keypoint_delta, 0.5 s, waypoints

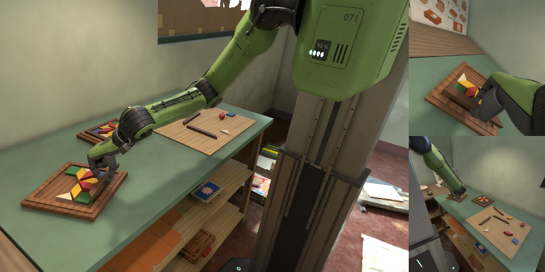R -257 502 637, -2 100 1, -98 -2 17, 5, tips 15 33 124, 15 61 126, 7 45 63, -11 42 56. Base. Camera 572, 4 47 88, 100 -9 0

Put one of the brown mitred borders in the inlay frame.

R497520501501499499511501497t501508498i501492498m500499501r500500500 B500500499
